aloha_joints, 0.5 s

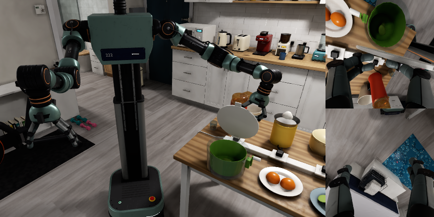R joints 57 0 58 0 -115 -90, 657 -237 412, 0 0 -100, 0 100 0, 126, tips 0 -75 146, 12 74 147, -12 74 147. L joints 13 61 61 68 -99 39, 391 623 288, -9 -23 -97, -43 -87 25, 24, tips 0 21 129, 12 -20 131, -12 -20 131. Torso joints 889. Camera 1324 54 858, -88 11 -46, 13 99 -1
[0.235, 1.059, 1.060, 1.182, -1.723, 0.685, 0.19, 0.000, 0.021, 0.129, 0.012, -0.020, 0.131, -0.012, -0.020, 0.131, 0.998, 0.002, 1.016, 0.000, -2.015, -1.572, 1.00, 0.000, -0.075, 0.146, 0.012, 0.074, 0.147, -0.012, 0.074, 0.147, 0.889]

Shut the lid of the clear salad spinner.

[0.211, 0.958, 1.182, 1.124, -1.574, 1.146, 0.19, 0.000, 0.021, 0.129, 0.012, -0.020, 0.130, -0.012, -0.020, 0.130, 0.998, 0.001, 1.018, 0.000, -2.015, -1.571, 1.00, 0.000, -0.075, 0.146, 0.012, 0.074, 0.147, -0.012, 0.074, 0.147, 0.889]
